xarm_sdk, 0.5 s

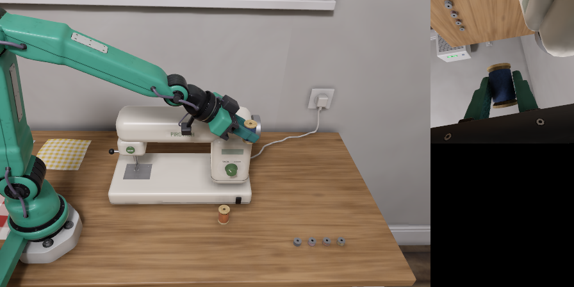R 529 83 290, 80 12 -59, -15 99 0, 30. Camera 407 -572 775, 4 78 -62, 100 -3 3
arm.set_servo_cartesian([528.8, 82.8, 289.9, 179.8, 53.8, -171.4])
arm.set_gripper_position(235)

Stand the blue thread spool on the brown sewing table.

arm.set_servo_cartesian([608.4, 42.6, 171.0, 179.8, 53.9, -176.1])
arm.set_gripper_position(1)
